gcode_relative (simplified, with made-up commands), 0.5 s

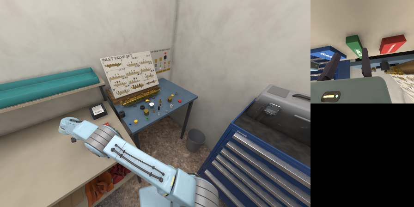R 534 472 829, 17 -39 -90, 91 41 0, 56. Head -13 38. Camera 24 165 1460, 76 -18 -62, -23 -97 0

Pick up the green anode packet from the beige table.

G91 G1 X-3.1 Y-2.5 Z-27.8 A0.0 B0.0 C0.0 S36.2
